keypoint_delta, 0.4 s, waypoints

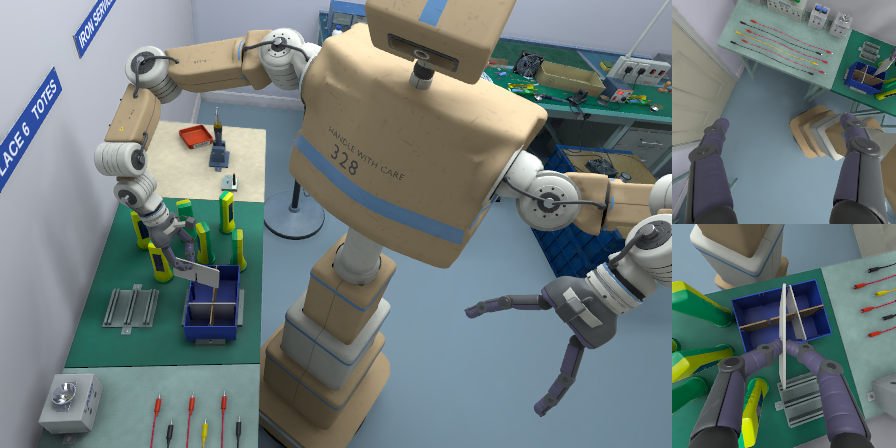R -216 889 606, 43 89 -16, -22 -7 -97, 0, tips 0 -7 145, 0 6 146. L 332 510 244, -46 87 -19, -48 -7 87, 126, tips 0 75 146, 0 -74 147. Base. Camera 1076, 13 74 66, 99 -17 0

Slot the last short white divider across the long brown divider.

R536512496502500531514500530t500523486i500466476 L500500500501500499501500499 B500500500
